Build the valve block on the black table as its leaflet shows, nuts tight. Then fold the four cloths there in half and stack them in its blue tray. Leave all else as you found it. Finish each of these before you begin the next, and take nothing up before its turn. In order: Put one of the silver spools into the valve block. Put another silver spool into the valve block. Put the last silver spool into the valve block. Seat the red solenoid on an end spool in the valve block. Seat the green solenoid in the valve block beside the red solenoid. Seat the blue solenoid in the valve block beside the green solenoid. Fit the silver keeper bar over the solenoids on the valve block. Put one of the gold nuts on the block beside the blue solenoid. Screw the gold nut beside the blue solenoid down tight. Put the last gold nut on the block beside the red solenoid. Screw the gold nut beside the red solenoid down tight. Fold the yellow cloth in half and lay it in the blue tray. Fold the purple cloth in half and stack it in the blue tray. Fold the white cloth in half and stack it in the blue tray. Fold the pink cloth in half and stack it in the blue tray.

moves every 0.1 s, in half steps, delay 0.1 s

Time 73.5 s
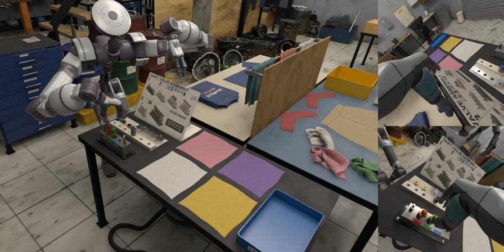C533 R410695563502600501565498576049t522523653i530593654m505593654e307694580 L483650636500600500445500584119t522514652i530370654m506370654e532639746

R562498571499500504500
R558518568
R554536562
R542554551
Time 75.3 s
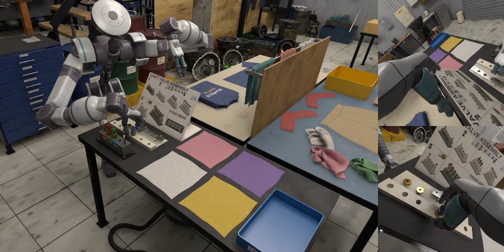C533 R428723584500600500565500576048t522524653i530592654m505592654e314709585 L484650636500600500445500584119t522514652i530370654m506370654e532639746

Rt500504500i500496500m500496500
Rt500503500i500496500m500496500
Rt500503500i500496500m500496500
Rt500503500i500496500m500496500
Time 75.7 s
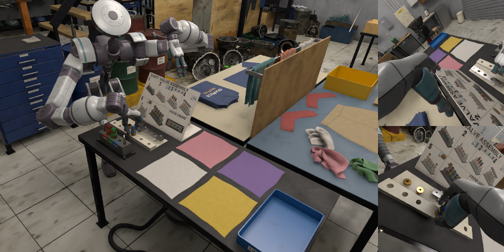C533 R428723584500600500565500576036t521530653i530587654m505587654e314709585 L484650636500600500445500584119t522514652i530370654m506370654e532639746

Rt500504500i500496500m500496500
Rt500504500i500496500m500496500
Rt500504500i500496500m500496500
Rt500504500i500496500m500496500
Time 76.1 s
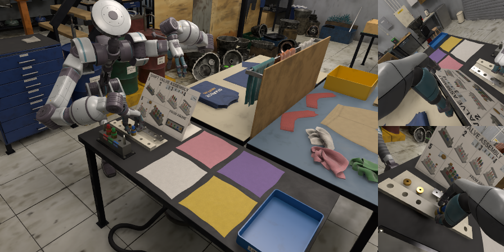C533 R428723584500600500565500576027t521534653i530582654m505582654e314709585 L484650636500600500445500584119t522514652i530370654m506370654e532639746

Rt500504500i500496500m500501500
Rt500499500i500499500
Rt500505498i500498499m501498499
Rt501511497i500494498m501495499
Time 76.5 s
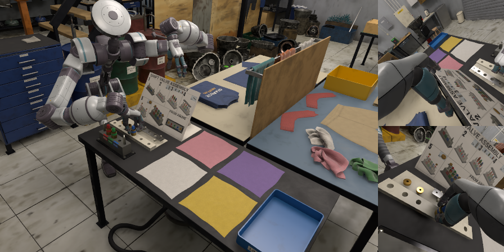C533 R428723584500600500565500576024t521536653i530579655m505582654e314709585 L483650636500600500445500584119t522514652i530370654m506370654e532639746

Rt501507498i500496499m500496499
Rt500508498i500496499
Rt500509498i499495499m500496499
Rt500510498
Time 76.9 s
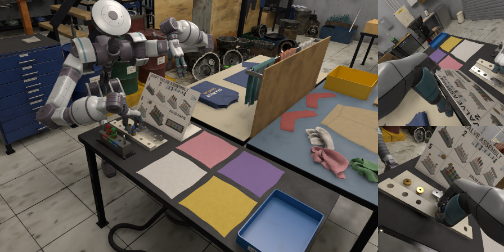C533 R428723584500600500565500576021t522538653i530578654m505580654e314709585 L484650636500600500445500584119t522514652i530370654m506370654e532639746

hold
hold
R500496500i500494498
R500492500
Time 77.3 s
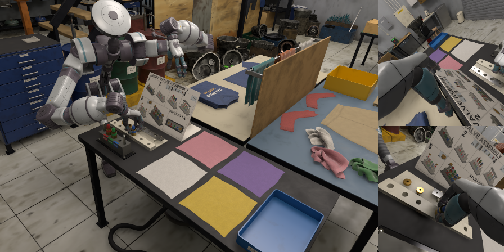C533 R428723584500600500565500576021t522538653i530578654m506580654e314709585 L484650636500600500445500584119t522514652i530370654m506370654e532639746

R500486500
R500480500
R500474500
R500470500t501511497m500495498
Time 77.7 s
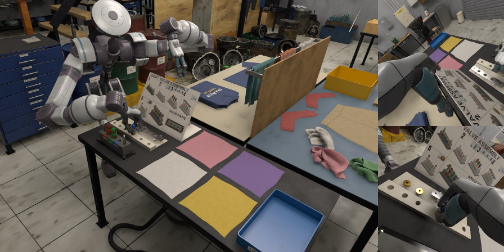C533 R428720583500600500565500576021t521538653i530577654m506580654e315708585 L484650636500600500445500584119t522514652i530370654m506370654e532639746

R500474500t501512497i500493498m500494498
R500476500t501514496i500492498
R499468496m501494498
R496456491t501515496i499491498m501493498
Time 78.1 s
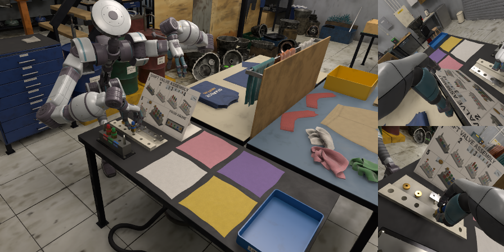C533 R428715583500600500565500576020t522538653i530577654m505580654e316706583 L484650636500600500445500584119t522514652i530370654m506370654e532639746

R494450484
R494452476
R499454458
R501458444
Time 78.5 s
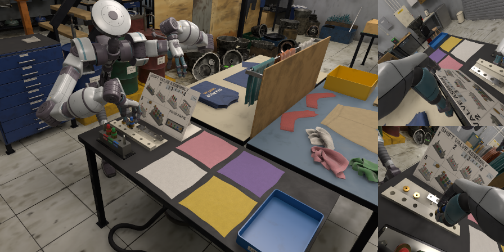C533 R427705579500600500565500576019t522538653i530577654m506580655e317702582 L484650636500600500445500584119t522514652i530370654m506370654e532639746

R499466435
R495476434
R484490438e498476491
R474500443
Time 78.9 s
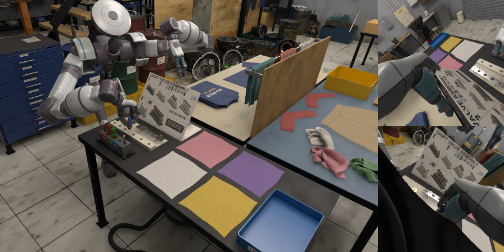C533 R426699567500600501565499576019t522538653i530577654m506580655e321696579 L484650636500600500445500584119t522514652i530370654m506370654e532639746

R463508445
R462512448
R466518456
R474522466
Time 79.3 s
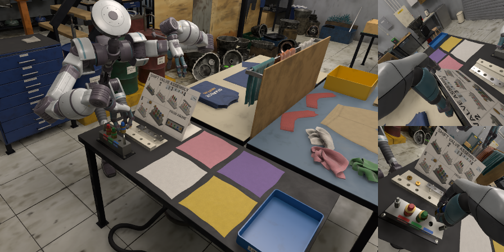C533 R419701556500600501565499576019t522538653i530577654m506580655e318694579 L483650636500600500445500584119t522514652i530370654m506370654e532640746

R481520478
R489516489
hold
hold
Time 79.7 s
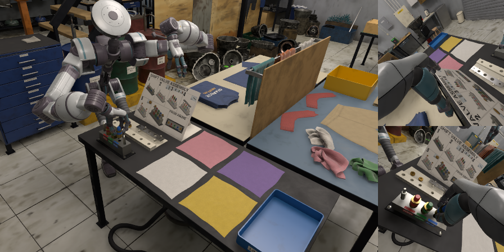C533 R415705552500600500565500576019t522538653i530577654m506580655e315695579 L484650636500600500445500584119t522514652i530370654m506370654e532640746

hold
R500500500
hold
R500502500
R500504500501500498500
